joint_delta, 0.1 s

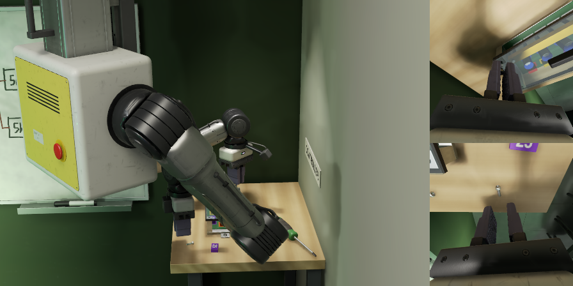R joints 37 9 -82 112 39 -104 -64, 279 57 51, 0 0 -100, -42 -91 0, 20. L joints 32 10 -25 87 23 -112 125, 548 164 86, -1 0 -100, -99 -16 1, 8. Torso joints 456. Base. Camera -624 -1296 884, 56 75 -34, 80 -61 -2

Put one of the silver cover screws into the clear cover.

L499499496496494507500492 B500500500
